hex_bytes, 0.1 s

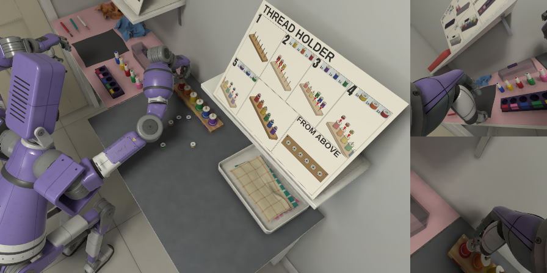R -111 986 1009, 2 100 2, 69 -3 73, 12, tips 14 32 125, 21 58 125, 4 60 125, -13 53 122. L -597 879 1022, 16 94 30, -44 34 -83, 40, tips 15 -19 124, 21 -74 126, 4 -74 125, -13 -74 122. Base. Camera 1081, 0 83 56, 100 0 0

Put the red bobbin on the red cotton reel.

7FF7FF812800800800FFF80080080080080080080080080080080080080080080080080080095E800800800800800800800800800800800800800800800
